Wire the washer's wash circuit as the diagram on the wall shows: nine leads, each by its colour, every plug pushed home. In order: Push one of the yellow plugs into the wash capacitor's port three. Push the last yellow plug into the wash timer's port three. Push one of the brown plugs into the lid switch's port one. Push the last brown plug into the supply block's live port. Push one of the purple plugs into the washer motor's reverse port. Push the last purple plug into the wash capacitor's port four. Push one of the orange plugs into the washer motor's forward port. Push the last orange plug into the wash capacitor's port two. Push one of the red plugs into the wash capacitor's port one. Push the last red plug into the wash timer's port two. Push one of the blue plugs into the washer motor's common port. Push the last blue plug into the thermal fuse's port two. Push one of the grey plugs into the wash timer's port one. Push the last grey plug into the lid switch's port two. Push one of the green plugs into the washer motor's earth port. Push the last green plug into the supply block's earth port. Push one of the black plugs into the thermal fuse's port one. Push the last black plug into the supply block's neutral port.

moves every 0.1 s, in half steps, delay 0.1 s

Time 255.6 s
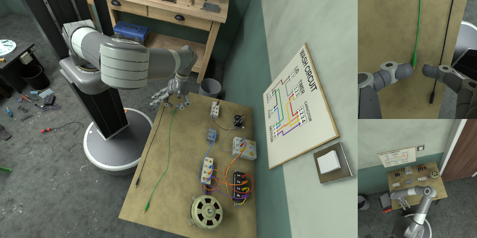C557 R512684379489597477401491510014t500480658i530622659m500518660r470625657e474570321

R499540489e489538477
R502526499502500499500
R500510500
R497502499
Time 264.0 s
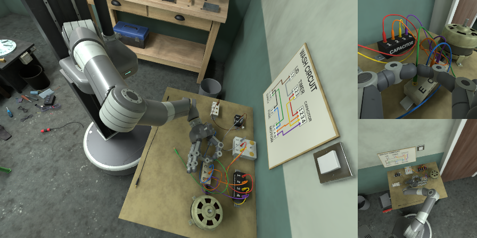C557 R557677306543523413411493454000t500487658i530615665m500507660r470615665e471599313

R495510507
Rt500504497m500495497
Rt500505497i500499501m500494497r500499501
Ri500498502m500493496r500498502
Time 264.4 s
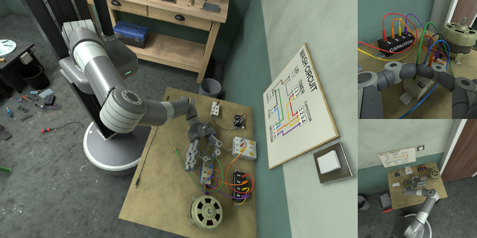C557 R556677307543523413411493454000t500486658i530615665m500507660r470615665e472600313

Rt500506497i500497502m500492496r500497502
Ri500496502r500496503
Rt500507496i500497502m500491495r500496502
R497516504i500498501m500490494
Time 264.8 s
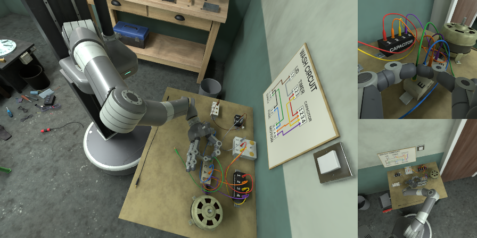C557 R556677307543523413411493454000t500486659i530611667m500507660r470612667e472600313

R495524504t500508495m500489493
R495530504m500488493
R495536503t500509495r500500501
R494534505t500509494i500499501m500487492r500499501
